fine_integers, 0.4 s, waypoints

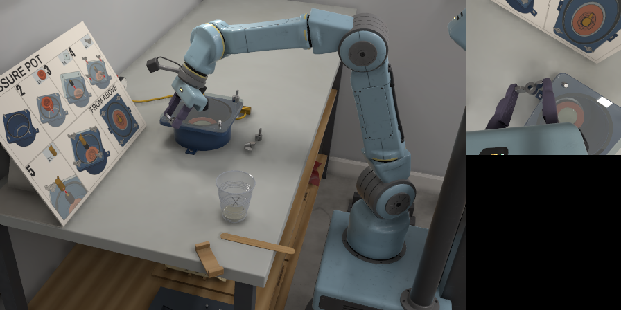R 577 130 106, 42 32 -85, 68 -74 6, 40. Camera 132 1173 732, 22 -81 -55, -96 -29 3
57650,13010,10627,-26775,-10681,-8024,4046

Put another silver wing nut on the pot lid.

58330,10863,11729,-27634,-5066,-12289,3077
